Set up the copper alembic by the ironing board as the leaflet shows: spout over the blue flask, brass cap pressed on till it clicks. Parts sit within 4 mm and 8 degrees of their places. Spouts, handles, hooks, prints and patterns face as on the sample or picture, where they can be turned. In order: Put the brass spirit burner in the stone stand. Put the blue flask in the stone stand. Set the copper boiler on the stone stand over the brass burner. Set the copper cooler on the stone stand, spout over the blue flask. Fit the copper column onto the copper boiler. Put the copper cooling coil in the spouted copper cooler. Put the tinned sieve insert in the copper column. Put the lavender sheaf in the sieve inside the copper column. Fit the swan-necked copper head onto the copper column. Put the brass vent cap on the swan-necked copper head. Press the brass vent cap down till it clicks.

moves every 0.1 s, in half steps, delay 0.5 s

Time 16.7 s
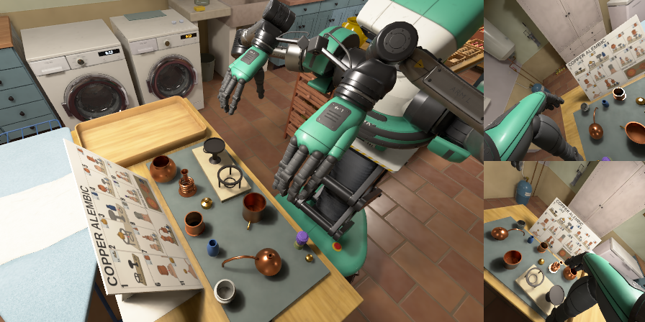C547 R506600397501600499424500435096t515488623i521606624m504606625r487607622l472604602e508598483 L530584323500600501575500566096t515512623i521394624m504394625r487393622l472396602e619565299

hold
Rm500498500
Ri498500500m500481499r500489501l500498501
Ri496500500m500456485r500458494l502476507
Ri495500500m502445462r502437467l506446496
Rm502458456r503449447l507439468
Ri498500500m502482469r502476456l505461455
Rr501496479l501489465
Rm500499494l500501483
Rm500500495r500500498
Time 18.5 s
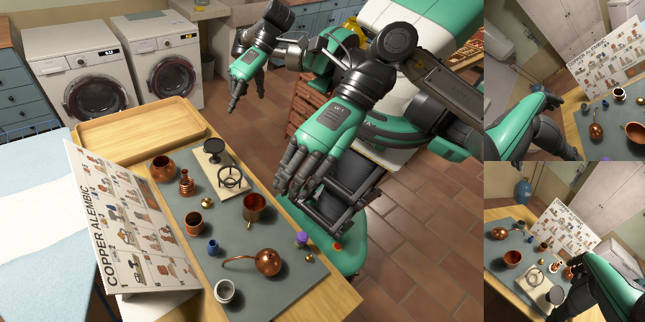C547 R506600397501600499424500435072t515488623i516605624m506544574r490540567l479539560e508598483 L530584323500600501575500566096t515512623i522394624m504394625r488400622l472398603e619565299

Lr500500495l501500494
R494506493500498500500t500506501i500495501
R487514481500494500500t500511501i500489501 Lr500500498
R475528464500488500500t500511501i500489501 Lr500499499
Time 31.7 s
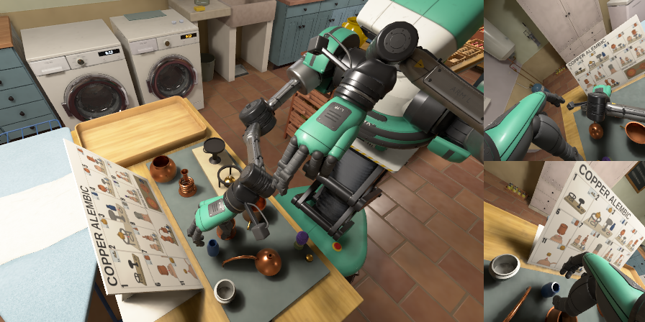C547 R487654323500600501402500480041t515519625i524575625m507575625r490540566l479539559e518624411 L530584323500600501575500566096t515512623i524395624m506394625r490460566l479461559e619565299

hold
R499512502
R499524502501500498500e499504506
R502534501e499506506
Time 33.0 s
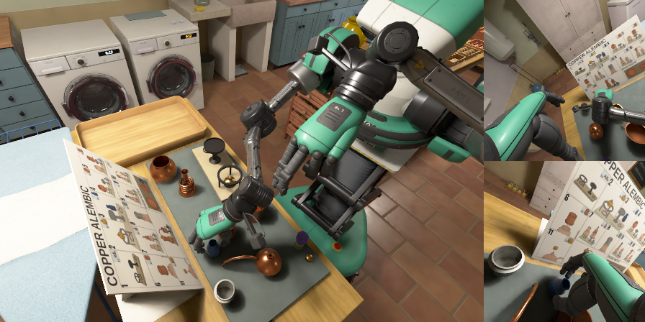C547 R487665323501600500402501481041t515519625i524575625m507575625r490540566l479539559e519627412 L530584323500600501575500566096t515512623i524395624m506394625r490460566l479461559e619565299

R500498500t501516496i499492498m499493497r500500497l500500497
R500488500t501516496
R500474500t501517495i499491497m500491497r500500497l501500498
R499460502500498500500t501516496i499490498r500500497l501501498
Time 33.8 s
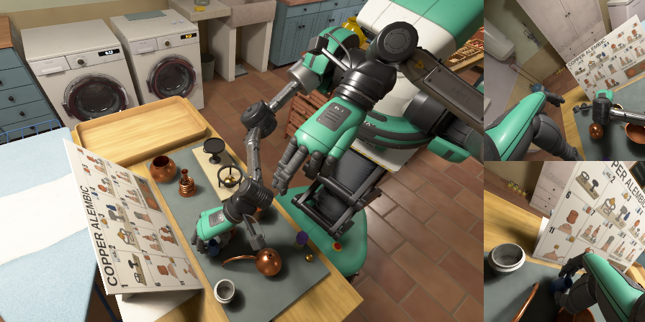C547 R487665323501600500402501481025t515526624i524566625m506567625r490540563l479539557e520627412 L530584323500600501575500566096t515512623i524395624m506394625r490460566l479461559e619565299

R496462533502498501500
R495464540502496501500t501515496m499493498r500501498l500501498
R495466544501496498500t502516496i499492498r500501498e478494538
R494468550501496498500t502517496l500501499
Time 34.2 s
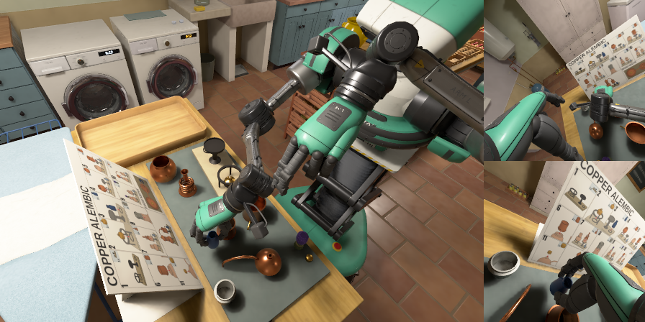C547 R487655324501600500402501479025t515526624i524565626m507566625r490540560l479540554e518625413 L530584323500600501575500566096t515512623i524395624m506394625r490460566l479461559e619565299

R495468555500496500500m500492497r499501499l500501499
R496470557500494500500i499491497r499501499
R493470563t501516495
R490468575503494499500
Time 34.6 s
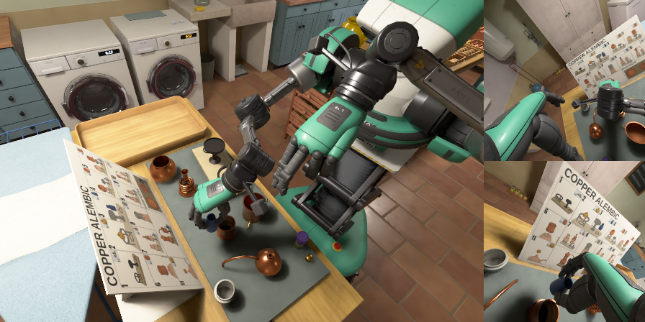C547 R486647331500600500403500477025t515526624i524566625m506566625r490541558l479540552e514624418 L530584323500600501575500566096t515512623i524395624m506394625r490460566l479461559e619565299

R488468587503492499500
R489468596500490500500
R488470602500490500500
R489474605501490498500e497480607
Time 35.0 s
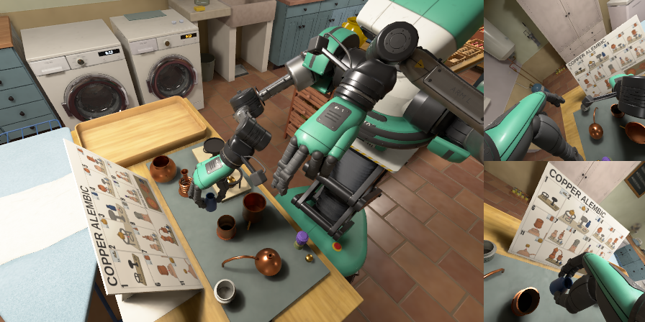C547 R485640342500600500404500474025t516526624i524566625m506566625r490542556l478541551e510624429 L530584323500600501575500566096t515512623i524395624m506394625r490460566l479461559e619565299

R488478607501490498500
R486484608503490499500
R487488604503490499500
R490494584501492498500
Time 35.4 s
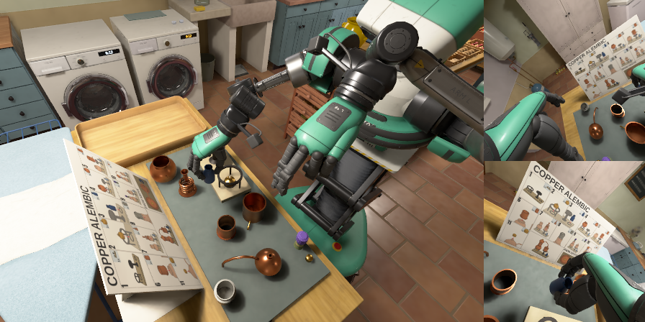C547 R482633364500600500405500467025t516526624i524565625m506566625r490542556l478542551e507624445 L530584323500600501575500566096t515512623i524395624m506394625r490460566l479461559e619565299

R493500563500494500500
R494502552500496500500e529444575
R494502550501496498500e531450563
R495506548501494498500e535502543
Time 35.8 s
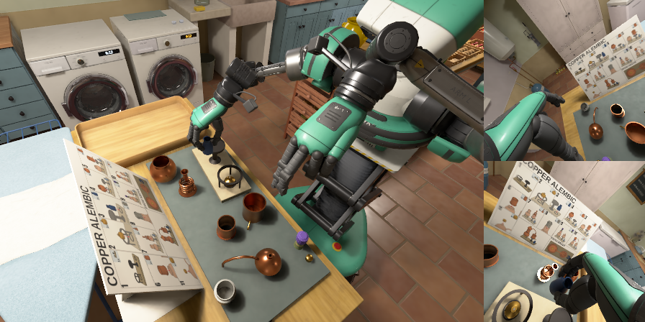C547 R479628384500600500408500461025t516526624i524565625m506566625r490542556l478542551e508619470 L530584323500600501575500566096t515512623i524395624m506394625r490460566l479461559e619565299

R494512552500494500500e543562522
R490516559500496500500
R490526559502496501500
R493540554502496501500t500517496r500501500
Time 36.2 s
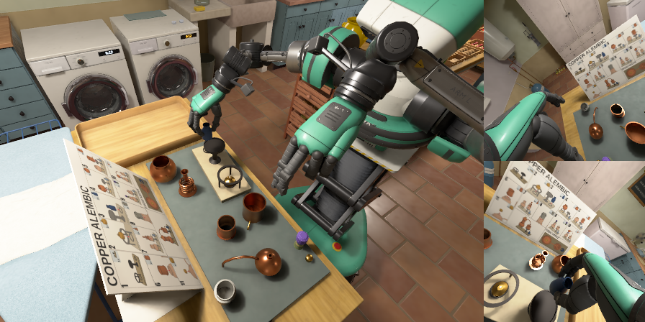C547 R477628401500600500410500456025t516526624i524566625m506566625r490542556l478542551e515608490 L530584323500600501575500566096t515512623i524395624m506394625r490460566l479461559e619565299

R496548542
R498548523500498500500
R498546508500496500500
R499544502
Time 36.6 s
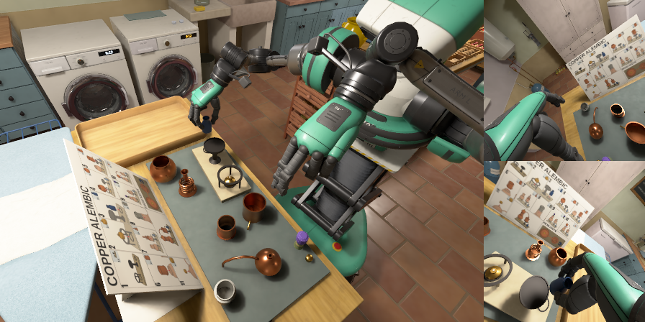C547 R476631413500600500412500452025t516526624i524565625m506566625r490542556l478542551e524617496 L530584323500600501575500566096t515512623i524395624m506394625r490460566l479461559e619565299

R500542500502498501500
R500540500
R500542500499498502500
R500542500
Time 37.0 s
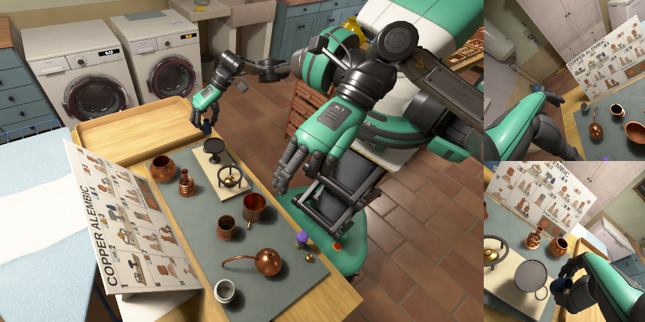C547 R475641421500600500413500450025t515526624i524565625m506566625r490543556l478542551e535628498 L530584323500600501575500566096t515512623i524395624m506394625r490460566l479461559e619565299

R500536500
R501524498
R500514500
R502508501
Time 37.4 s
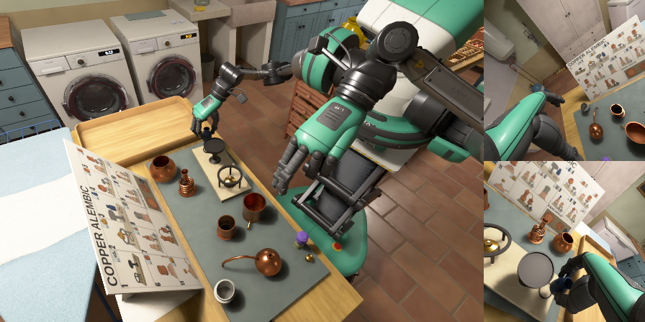C547 R475651421500600501414500449025t515526624i524565625m506566625r490543556l478542551e540631499 L530584323500600501575500566096t515512623i524395624m506394625r490460566l479461559e619565299

hold
R500500500498500499500
hold
hold
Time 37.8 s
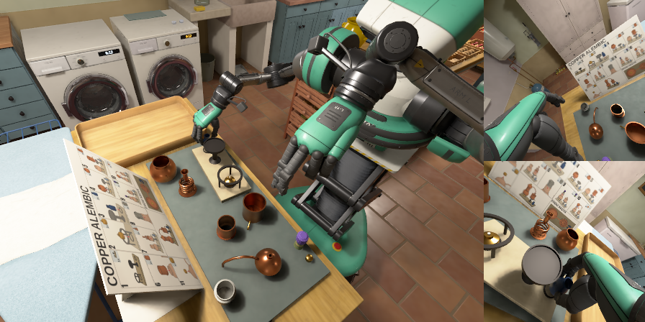C547 R475658421499600501414500448025t515526624i524565625m506566625r490543556l478542551e544633499 L530584323500600501575500566096t515512623i524395624m506394625r490460566l479461559e619565299

hold
hold
R501500498503500499500
R502502496
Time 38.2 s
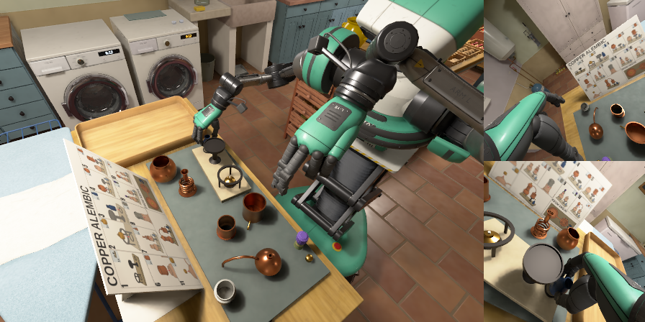C547 R475659421500600500414500449025t515526624i524565625m506566625r490543556l478542551e544634499 L530584323500600501575500566096t515512623i524395624m506394625r490460566l479461559e619565299

R502506496
R503506497501500498500
R503506499
R500504500
R500506500
R500506500t501513497i498494499m500494498
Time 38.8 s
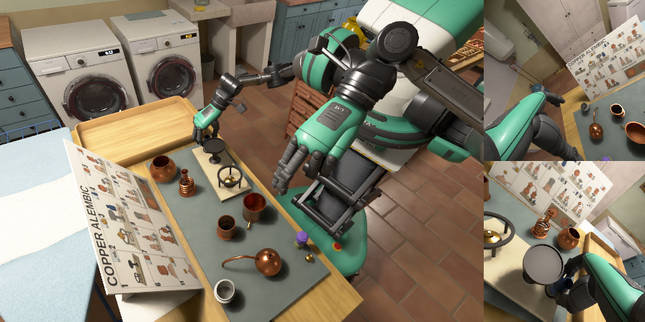C547 R475659421500600501414501448025t515526624i524565625m506566625r490543556l478542551e543634499 L530584323500600501575500566096t515512623i524395624m506394625r490460566l479461559e619565299

R500504500t500504499i499498499m500498499
R500504500t500499500i500501500m500501500
Rt500499500m500501500
Rt500499500i501502500m500502500
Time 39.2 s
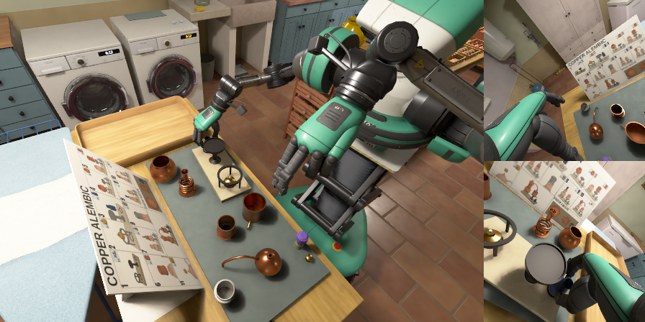C547 R475660420501600502414502449025t515526624i524565625m506566625r490543556l478542551e543634499 L530584323500600501575500566096t515512623i524395624m506394625r490460566l479461559e619565299

R502500501t500498500i500502500m500503500
Rt500495500i500506500m500506500r500499501l500499501
Rt500495500i500506500m500506500r500500503
Ri500505500r500499504l500499504
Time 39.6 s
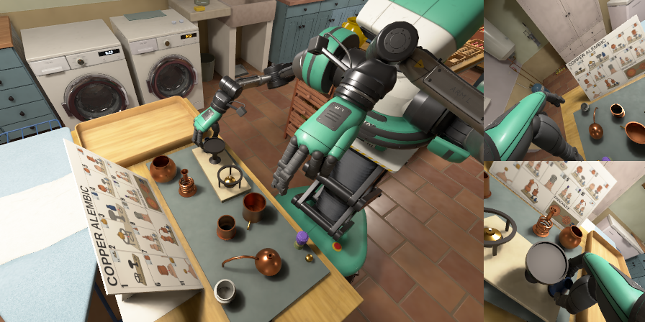C547 R475662420501600502414502448027t515524624i524566625m506567625r490543556l478542551e544634499 L530584323500600501575500566096t515512623i524395624m506394625r490460566l479461559e619565299

Rr500497505
Rr500498506l501499506 L498500499t500498501i500505501m500502500
R500488500r500500504l501500503 L491510491500502500500t500493501i500511501m500508500
R500474500t500498500i499502500m500502500r500501503l500500503 L478526481500504500500t500489501i500514501m500512500
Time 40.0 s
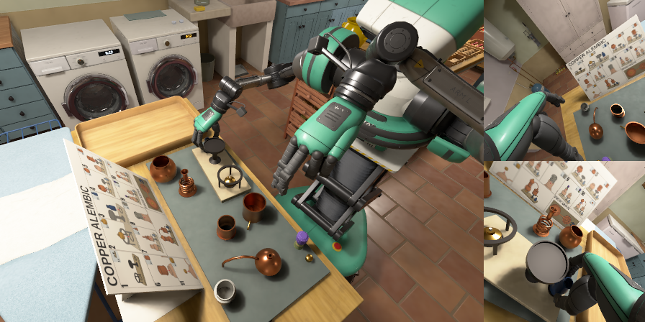C547 R475662420501600502414502448035t515521624i524571625m506572625r490543557l478541551e544634499 L530584323500600501575500566096t515512623i524395624m506394625r490460566l479461559e619565299

R500456500t500493500i499508500m500508500r500500502l500500502 L462546467500508500500t500488501i500512500m500512500
R496442498500498500500t500488500i500513500m500513500 L450564455500514500500t500488500i500511500m500512500
R480444482500488500500 L444574450500518500500t500488500i500510500m500512500
R459454466500474500500l501499501 L444578450501520503500t500489500i500505500m500511500e489540495
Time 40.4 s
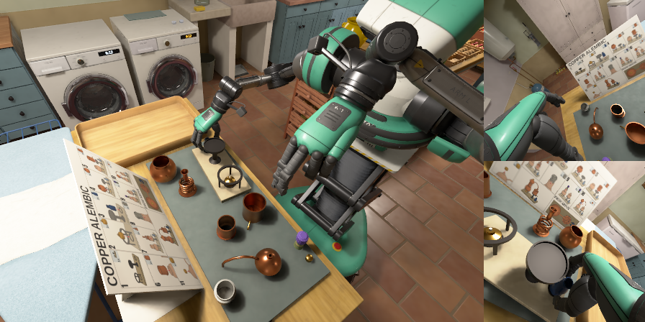C547 R475662420501600502414502448041t515519624i524574625m506575625r490540563l478540556e544634499 L530584323500600501575500566096t515511623i524398625m506395625r490460566l479461559e619565299

R439468450500458500500 L445582453501522503500t500495500i500503500m500505500e488540497
R427480440500446500500t500499500 L448584454499524502500t500501500i500500499m501500500e487542499
R426492441498446499500e422436464 L455582459499522502500t500494500i500505500m500503500r500500499e487542500
R430496452497450501500e441482442 L460574466499520502500t500499500i500501500m500501500e486538502
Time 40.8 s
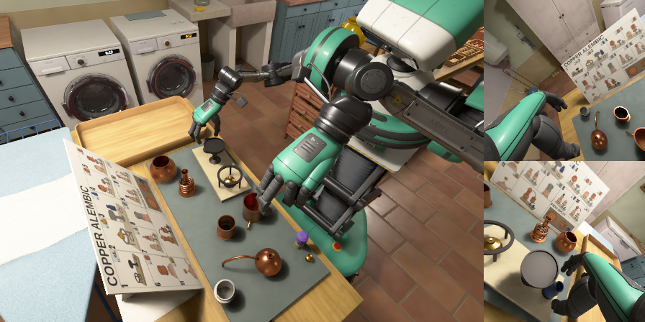C547 R474651420501600501415501447059t515510625i524584625m506585625r490541566l478540559e541632498 L521595315500600501580499560069t515496625i524414626m506410625r490460566l479461559e617571298

R432498451497452501500e452528409 L465576471499520502500t500495499i500503500m500503499e484540506
R432504442496450500500 L465586471501520503500t500501500i500498500m501500500e483544508
R434510443497454501500 L468596470502520501500m500499500e482546511
R450516455499468502500 L474600475500520500500m500499500e481548513
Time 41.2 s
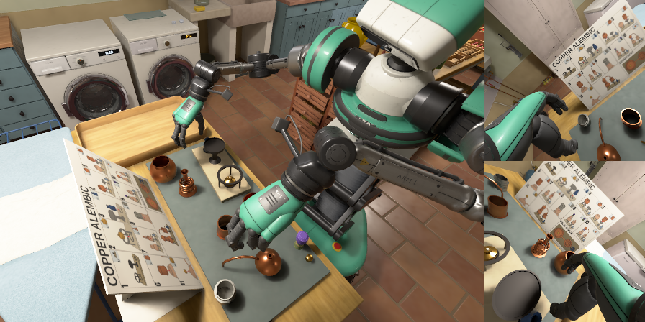C547 R461645408501600502437502422066t515506624i524588625m506588625r490541566l479539560e524620493 L509613304500600501589499546057t515490625i524418625m506417625r490460566l479461559e613580298

R467516472499480502500 L480592482499516502500e483544512
R483514485499490502500 L488574492501510503500
R494510495499496502500 L495552497499506502500
R498506499499498502500 L498530499499504502500
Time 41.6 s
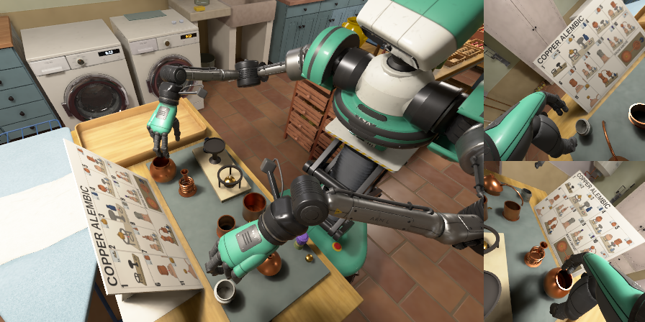C547 R446646397502600501470501405067t515506624i524588625m506588625r490541566l479539560e512621475 L501631298500600501595500532051t515486624i524420625m507420625r490460566l479461559e610588299

R500504500 L500518500
L500508500
L502504501
hold
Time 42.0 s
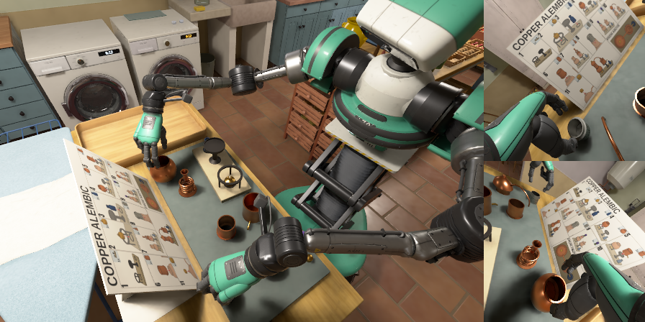C547 R440649391502600501483501401067t515506624i524588625m506588625r490541566l479539560e506620461 L497648294500600502597500522054t515488625i524419625m506419625r490460566l479461559e606598302

hold
hold
R499504502
R501510503
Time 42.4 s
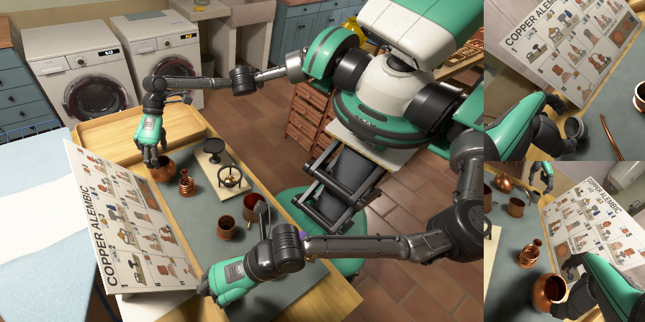C547 R440651391501600500484500401067t515506624i524588625m506588625r490541566l479539560e507621461 L497653294499600501598500521054t515488625i524419625m506419625r490460566l479461559e605600303

R502516501
R502520501
R500518500 L500500500500502500500
R500514500t500503500i500496500m500497500
R500510500t500505500i500494500m500492500 L500498500500500500500
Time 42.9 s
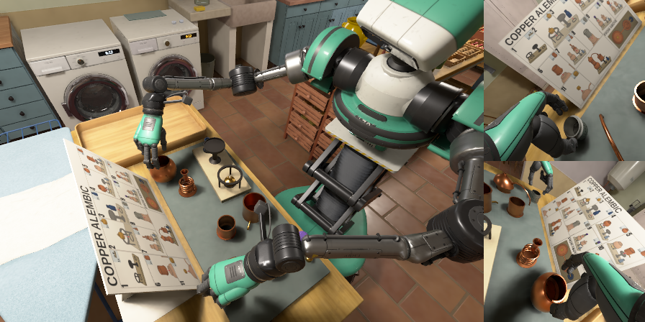C547 R440651391501600500484500401067t515506624i524588625m506588625r490541566l479539560e507621461 L497653294499600501598500521054t515488625i524419625m506419625r490460566l479461559e606600303

R500506500i500494500m500495500 L500498500
Rt500504500i500494500m500495500
Rt500504500m500496500
Rt500504500
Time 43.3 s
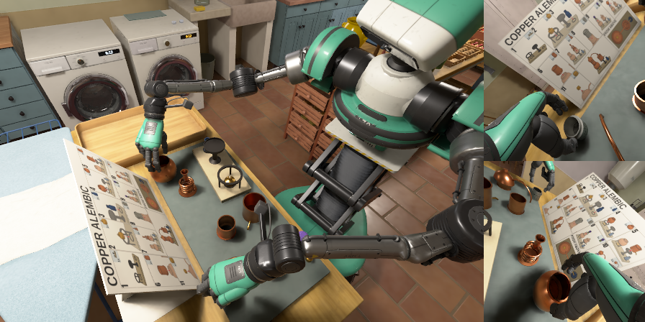C547 R440655391501600500484500401067t515506624i524588625m506588625r490541566l479539560e507622461 L497653294499600501598500520054t515488625i524419625m506419625r490460566l479461559e606600303

Rt500504500m500498500
Rt501517498i499492499m500493498r500500498l500501498
R501496503t502530494i498485498m500487497r500500497l501500497
R501486503t502533492i498483497m500485496
R500472500500498500500t502531493i498482497m500484496r500500497l501500497
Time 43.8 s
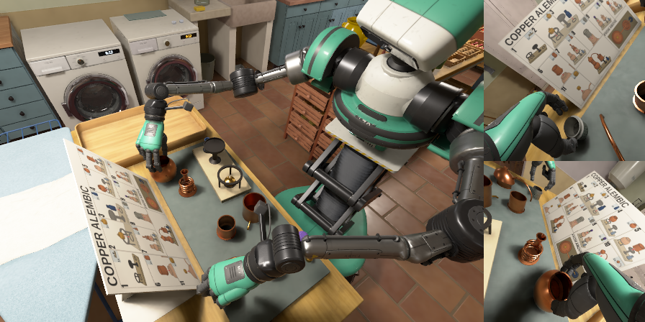C547 R440657391501600500484500401055t515511624i524581625m506581625r490541566l479539560e508622461 L497653294499600501598500520054t515488625i524419625m506419625r490460566l479461559e605600303

R500450500500494500500t502527495i498484498m500486497r500500497
R504432500500490500500t502522496i499487498m500488497l500500498
R517414497500484500500t502518497i499490499m500491498r500500497l500500498
R534406494500478500500t501513498i499493499m500493499l500500498
R555414490500474500500t501510499i499494499m500495499r500501497l500501498
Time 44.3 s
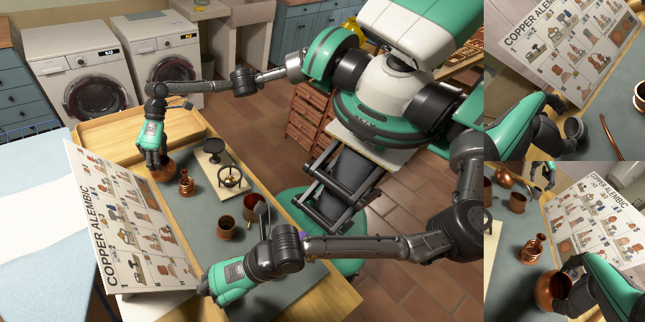C547 R440655391501600500484501401050t515514624i524579625m506580625r490540563l479539557e508622461 L497653294499600501598500520054t515488625i524419625m506419625r490460566l479461559e605601303

R575430486500472500500t500508500i499495500m500496500l500501498
R591450485500470500500t501510499
R598468483501468498500t501514499i499493500m500494499r500501499l500501499
R602484483501468498500t501517498i499491499m500492498
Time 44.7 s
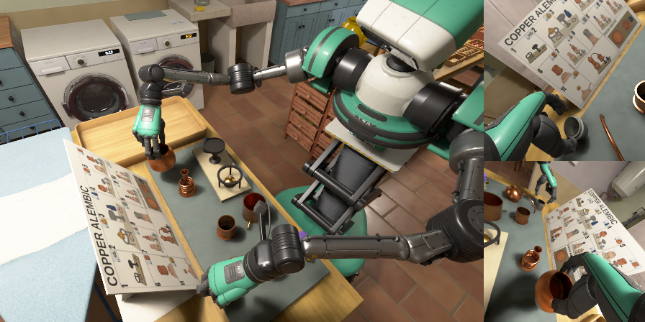C547 R442640391501600500494500400051t515513624i524579625m506579625r490540560l479539554e505618460 L497653294499600501598500520054t515488625i524419625m506419625r490460566l479461559e605600303

R606496481499470497500t501516498l500501499
R604508480499472497500t501515498m500493498r499501499
R601518481499472497500t501514499i499492499
R596528483499474497500
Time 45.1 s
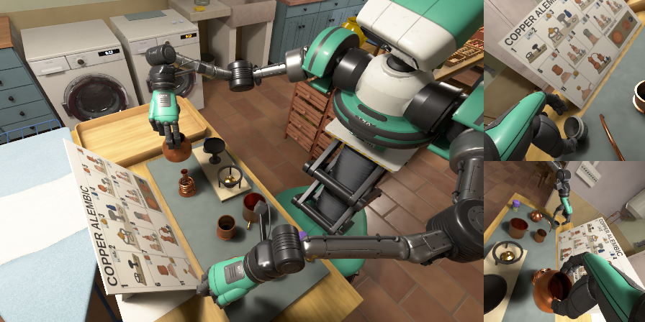C547 R459626387500600500516500401052t515512624i524579626m506579626r490541557l479540552e504616461 L497653294499600501598500520054t515488625i524419625m506419625r490460566l479461559e605600303

R585538487501480498500t501513499i499493499m500494499r500501499
R560542490501486498500
R531538495499490497500
R512528497
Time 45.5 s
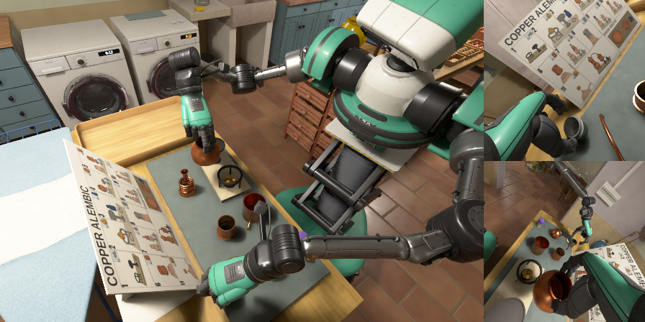C547 R478626384500600500535500406051t515513624i524579626m506579625r490542557l478541551e507620463 L497653294499600501598500520054t515488625i524419625m506419625r490460566l479461559e605600303

R503518499500498500500
R500508500
R500502500
R500500500
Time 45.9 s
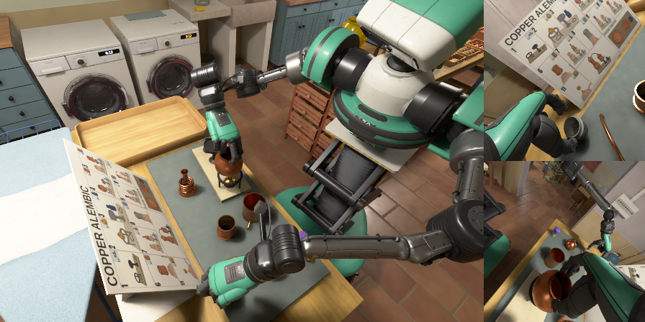C547 R496634380500600500549500413051t515512625i524578626m506579626r490543556l478542551e510625465 L497653294499600501598500520054t515488625i524419625m506419625r490460566l479461559e605600303

hold
hold
R502498501
hold
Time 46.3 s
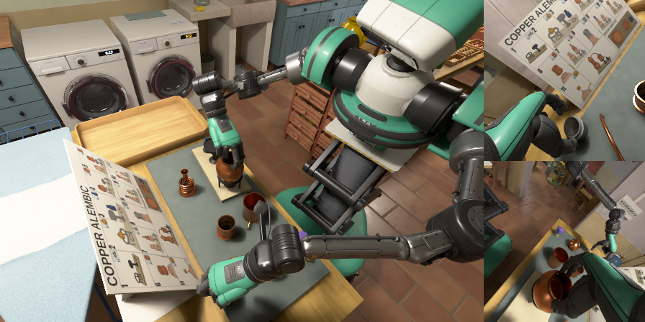C547 R497638380501600500551500414051t515512625i524578626m506579626r490543556l478542551e512627466 L497653294499600501598500520054t515488625i524419625m506419625r490460566l479461559e605600303

hold
hold
hold
hold
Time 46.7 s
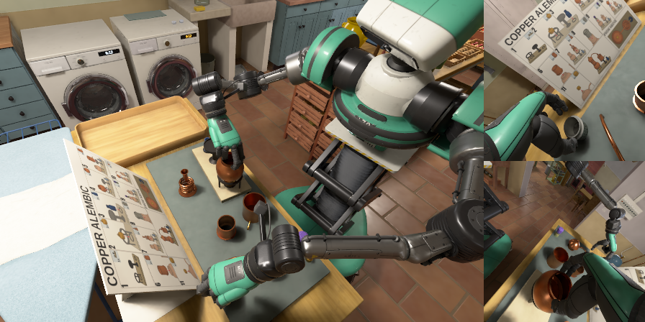C547 R496638380501600500551500414051t515512625i524578626m506579626r490543556l478542551e512627466 L497653294499600501598500520054t515488625i524419625m506419625r490460566l479461559e605600303

R502496501
hold
hold
hold
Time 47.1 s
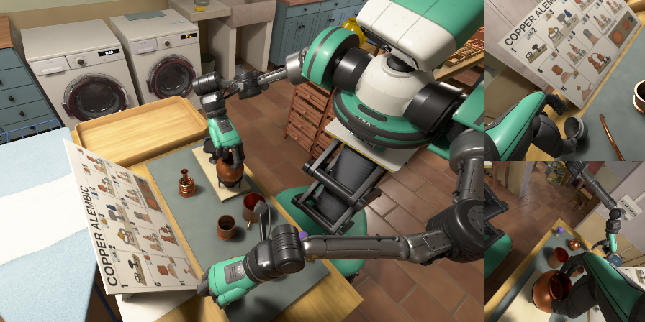C547 R497639380501600500551500414051t515512625i524578626m506579626r490543556l478542551e512627466 L497653294499600501598500520054t515488625i524419625m506419625r490460566l479461559e605600303

R500498500498500499500
R501500498
hold
R501502498
hold
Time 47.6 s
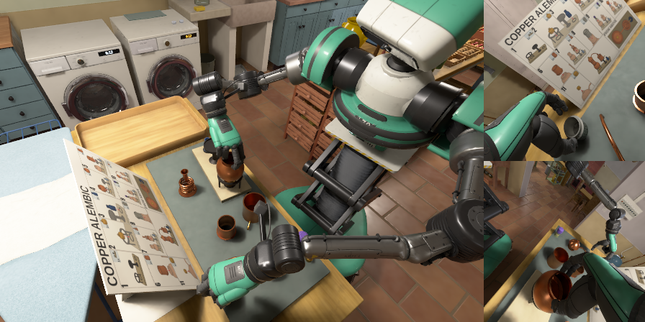C547 R497638380501600500551500414051t515512625i524578626m506579626r490543556l478542551e512627466 L497653294499600501598500520054t515488625i524419625m506419625r490460566l479461559e605600303

R502502501
R502502501
R500504500
R500504500
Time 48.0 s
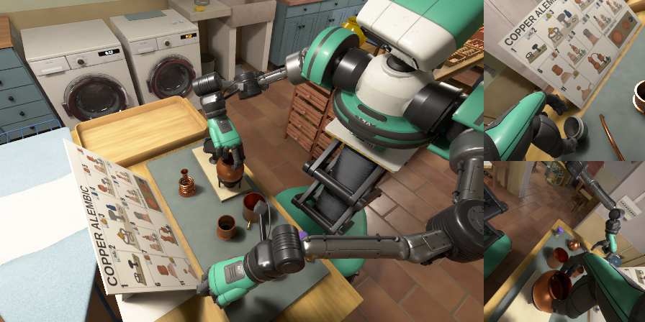C547 R497639380501600500551499414051t515512625i524578626m506579626r490543556l478542551e512628466 L497653294499600501598500520054t515488625i524419625m506419625r490460566l479461559e605600303

R502508501t500510499i499495499m500496499
R502506501t500503500i500498500m500499500
R502502501t500499500i500501500m500501500
Rt500499500i500501500m500501500
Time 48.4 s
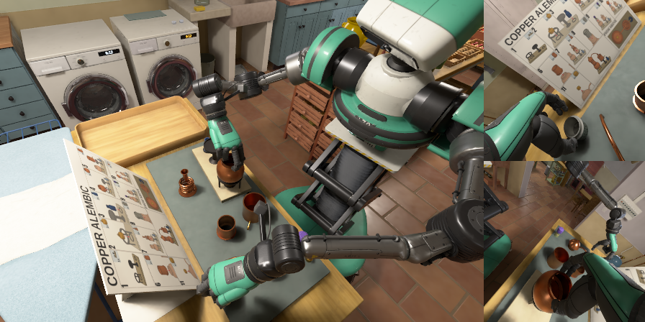C547 R497640380501600499551499414051t515512625i524578626m506579626r490543556l478542551e512628467 L497653294499600501598500520054t515488625i524419625m506419625r490460566l479461559e605600303

Rt500498500i500502500m500502500
Rt500498500i500503500m500502500
R500500500t500495500i500507500m500506500r500499501l500499501
Ri500507500m500507500r500499502
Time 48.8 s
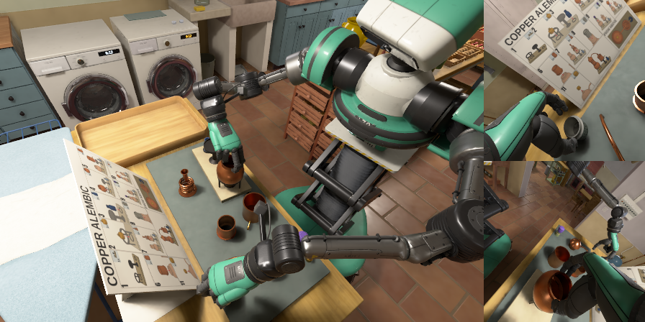C547 R497642380501600499551499414052t515512625i524579625m506579626r490543556l478542551e513628467 L497653294499600501598500520054t515488625i524419625m506419625r490460566l479461559e605600303

Ri499505500r500498506l500499504
R500492500t500499500r500499504
R500480500r500497504l501499506
R503466497t500495500i500506500m500506500r500498503
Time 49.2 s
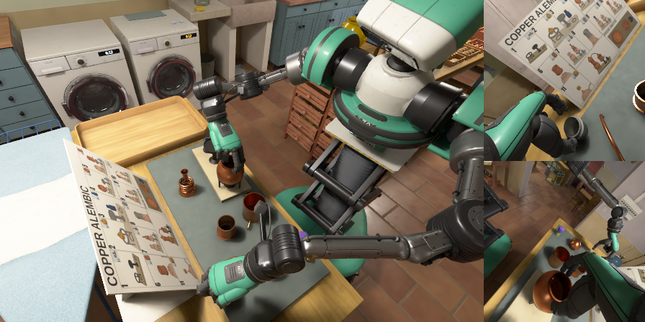C547 R497642380501600499551499414058t515509625i524582626m506582626r490543556l478541551e513628467 L497653294499600501598500520054t515488625i524419625m506419625r490460566l479461559e605600303

R509452491500498500500r500499503l501499504
R522456471500494500500r500500502
R541476444500490500500r500500502
R552500425500488500500r500501502
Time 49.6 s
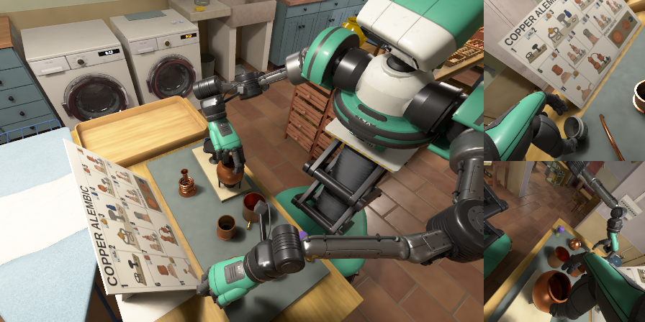C547 R497641380501600499551499414068t515505625i524588626m506588626r490541561l478540555e513628467 L497653294499600501598500520054t515488625i524419625m506419625r490460566l479461559e605600303

R557520419499488502500
R555538424499488502500
R545554435500488500500
R533558453498490499500
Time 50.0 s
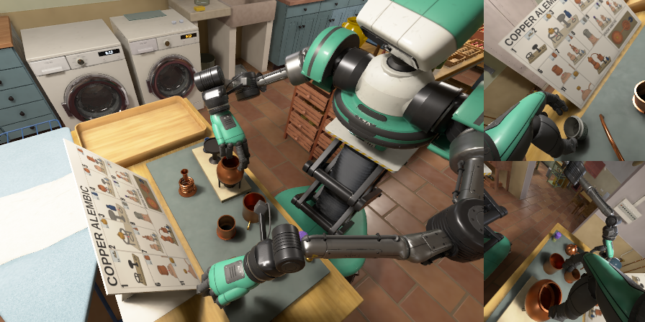C547 R500632375501600499553499415078t515501625i524594626m506594626r490539564l479539559e510626462 L497653294499600501598500520054t515488625i524419625m506419625r490460566l479461559e605600303

R518554475498492499500
R509542491
R503526497
R500514500
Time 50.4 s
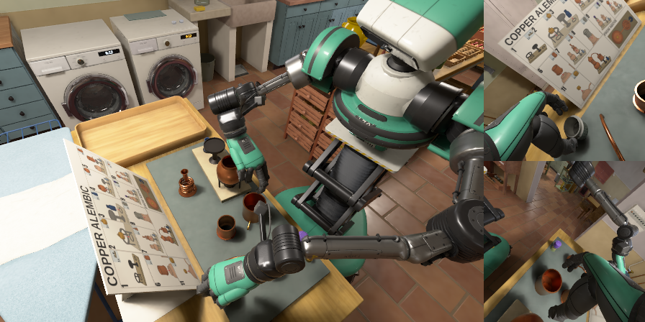C547 R512638358500600500561500421078t515500625i524594626m506594626r490540566l479539559e510629447 L497653294499600501598500520054t515488625i524419625m506419625r490460566l479461559e605600303

R500506500
hold
hold
hold
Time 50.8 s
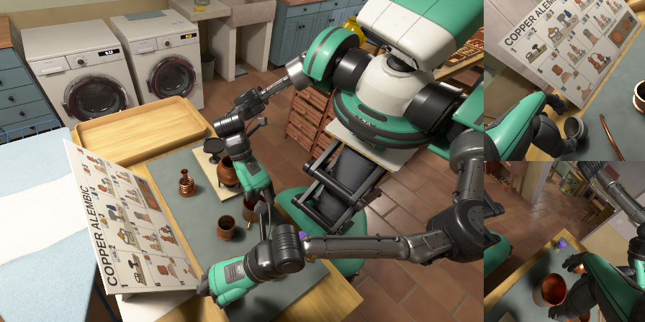C547 R516649353501600500565499424078t515500625i524594626m506594626r490540566l479539559e513633443 L497653294499600501598500520054t515488625i524419625m506419625r490460566l479461559e605600303

hold
R499508502500498500500
R501516503
R502522501
R500524500
R500522500
